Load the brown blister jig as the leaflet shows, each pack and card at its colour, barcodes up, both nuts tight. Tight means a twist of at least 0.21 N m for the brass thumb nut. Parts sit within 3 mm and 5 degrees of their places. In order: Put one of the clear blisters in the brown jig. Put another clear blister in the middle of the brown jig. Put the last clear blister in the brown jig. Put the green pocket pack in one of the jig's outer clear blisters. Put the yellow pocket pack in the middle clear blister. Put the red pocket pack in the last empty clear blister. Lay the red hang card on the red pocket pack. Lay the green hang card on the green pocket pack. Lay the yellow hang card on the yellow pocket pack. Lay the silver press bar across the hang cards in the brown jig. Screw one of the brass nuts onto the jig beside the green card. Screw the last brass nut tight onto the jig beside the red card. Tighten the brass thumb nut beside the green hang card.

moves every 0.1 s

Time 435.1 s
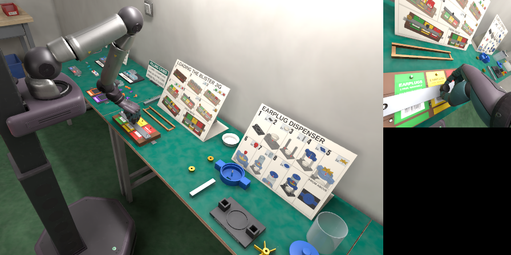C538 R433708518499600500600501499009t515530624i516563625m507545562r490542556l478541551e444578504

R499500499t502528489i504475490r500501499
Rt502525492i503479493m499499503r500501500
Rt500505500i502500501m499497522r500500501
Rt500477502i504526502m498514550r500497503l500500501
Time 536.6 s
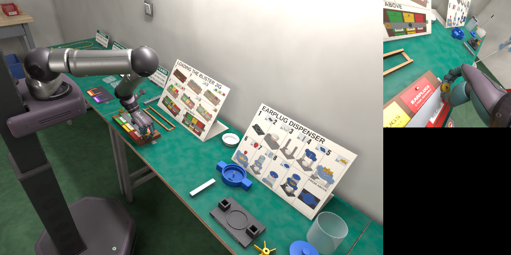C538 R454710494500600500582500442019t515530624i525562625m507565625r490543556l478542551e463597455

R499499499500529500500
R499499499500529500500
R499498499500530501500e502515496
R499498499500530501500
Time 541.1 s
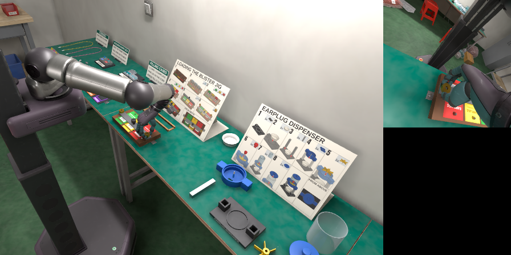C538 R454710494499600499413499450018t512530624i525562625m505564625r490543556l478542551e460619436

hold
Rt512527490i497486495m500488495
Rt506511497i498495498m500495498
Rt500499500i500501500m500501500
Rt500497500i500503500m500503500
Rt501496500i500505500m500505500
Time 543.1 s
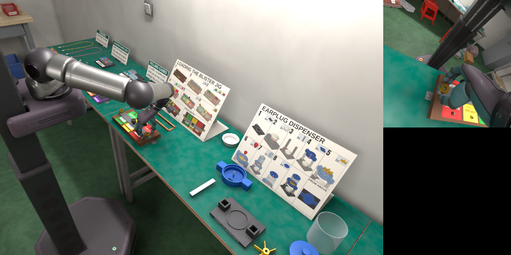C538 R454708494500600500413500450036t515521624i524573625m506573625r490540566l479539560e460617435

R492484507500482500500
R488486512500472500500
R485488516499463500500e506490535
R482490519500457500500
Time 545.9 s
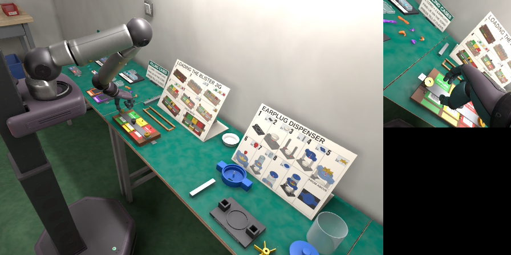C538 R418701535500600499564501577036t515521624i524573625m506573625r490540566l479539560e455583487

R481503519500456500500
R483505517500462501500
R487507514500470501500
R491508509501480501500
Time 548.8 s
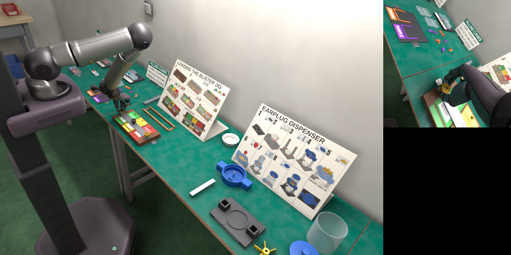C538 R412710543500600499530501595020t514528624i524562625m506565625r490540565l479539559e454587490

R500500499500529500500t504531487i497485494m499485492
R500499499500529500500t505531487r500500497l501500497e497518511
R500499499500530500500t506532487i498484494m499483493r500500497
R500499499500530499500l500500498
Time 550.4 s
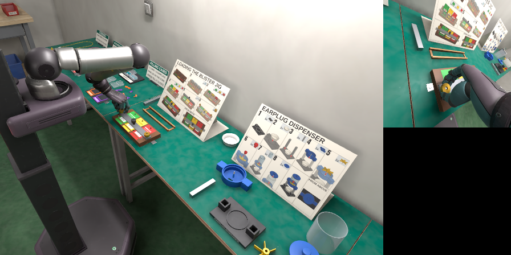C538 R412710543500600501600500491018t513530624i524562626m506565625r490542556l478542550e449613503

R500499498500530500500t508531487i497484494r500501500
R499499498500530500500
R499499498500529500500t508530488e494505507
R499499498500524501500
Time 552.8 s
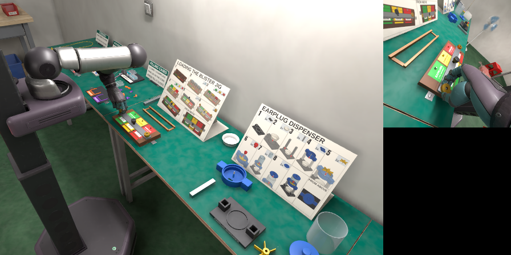C538 R413710543501600500565499424018t511530624i525561625m506565625r490543556l478542550e445615508

hold
hold
hold
Rt514529489
hold
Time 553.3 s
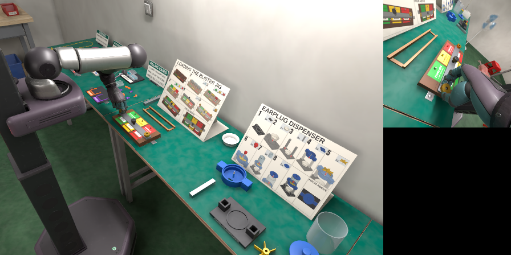C538 R413710543501600500564499423018t512529624i525561625m506565625r490543556l478542550e445615508

hold
hold
R500499499500507500500
R500499499500513500500
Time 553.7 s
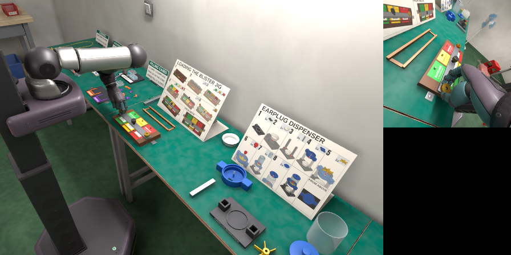C538 R413710543501600500562499421018t513529624i525561625m506565625r490543556l478542550e445615508

R500499499500517500500
R500499498500518500500
R500499498500513500500t514529488m499482491
hold
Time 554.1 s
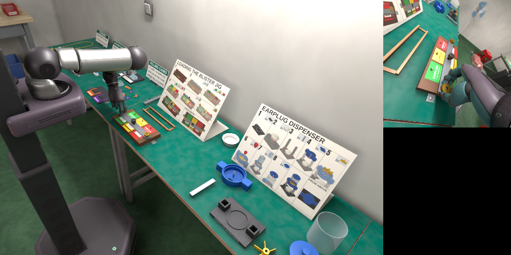C538 R413710543501600499548499412018t513529624i525560625m506565625r490543556l478542550e445617507

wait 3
Rt507516495i498493497m500491496
Rt499500500i500500501m500499500
Rt500498500i500502500m500502500
Rt500496500i500504500m500504500
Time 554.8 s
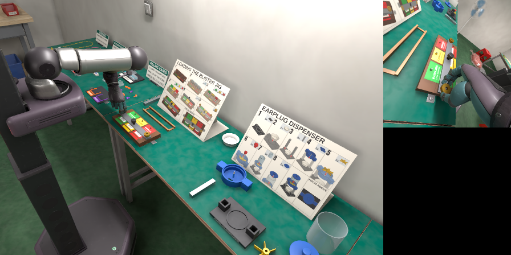C538 R413710543501600499547499412022t513527624i525562626m506566626r490543556l478542550e445617507

Rt501492499i500511499m500508499r500499502l500499501
Rt502493500i499512500m500508500r500497503l501498505
Rt501496500i499509500m500503500r500498506l500498504
Ri499502500r500499504l501498506
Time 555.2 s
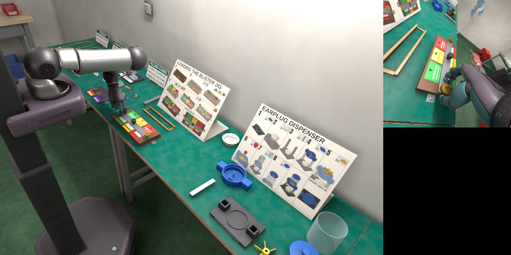C538 R413710543501600499546499411039t515520624i525574625m506574625r490540559l478540554e445618507

Rt500501500
Rr500501504l501500504
Rl500500502
Rr500500502l500500502
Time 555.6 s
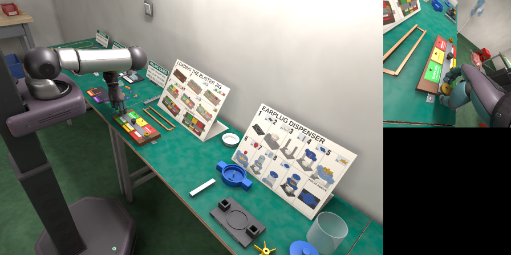C538 R413710543501600499546499411037t515521624i524573625m506572625r490541564l479539559e445618507

Rr500500502
Rr500499501
hold
hold
Rr500500501
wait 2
R500493498t500497500i500503500m500504500
R500484498e502481502
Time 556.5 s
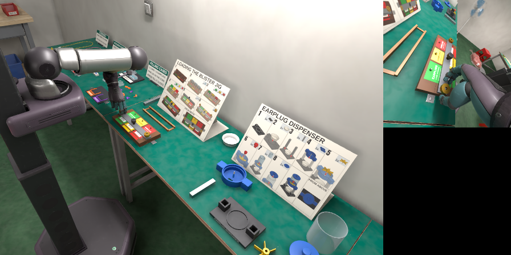C538 R413709543501600499546499411039t515520624i524574625m506574625r490540566l478539560e445617507

R499471497501500500500e503468502
R498461496e504461500
R496453495
R496451495500501501500
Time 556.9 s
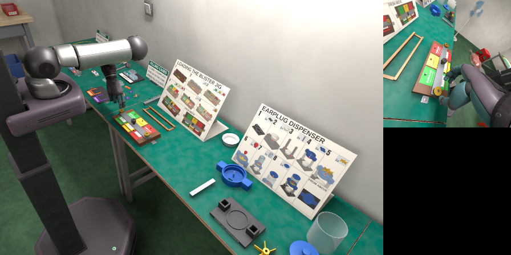C538 R412696542501600500546500411043t515518624i524576625m506576625r490540566l478539560e447606507

R497456495e500458498
R498462496e496455500
R498470497e493459502
R498478498e494471501
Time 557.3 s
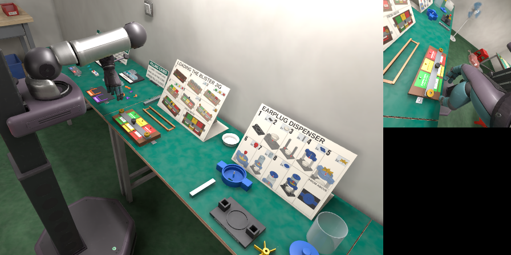C538 R411684541500600500546500411043t515518624i524576625m506576625r490540566l478539560e446593506

R499487498e497484500
Re498493501
hold
hold
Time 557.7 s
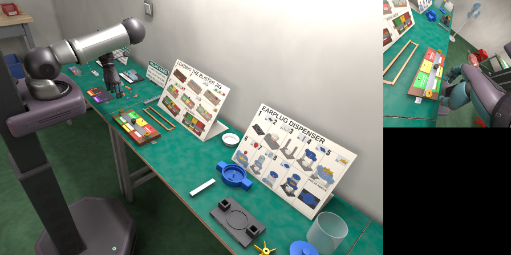C538 R411682541500600500545500411043t515518624i524576625m506576625r490540566l478539560e445589506

hold
hold
hold
hold
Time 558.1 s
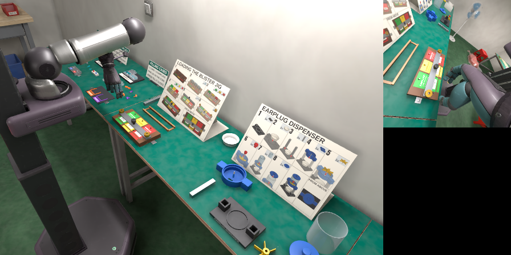C538 R411682541500600500545500411043t515518624i524576625m506576625r490540566l478539560e445589506

hold
hold
hold
hold
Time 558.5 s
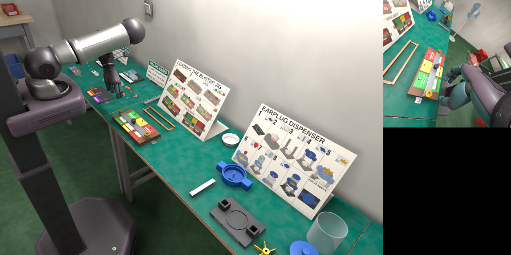C538 R411682541500600500545500411043t515518624i524576625m506576625r490540566l478539560e445589506

done
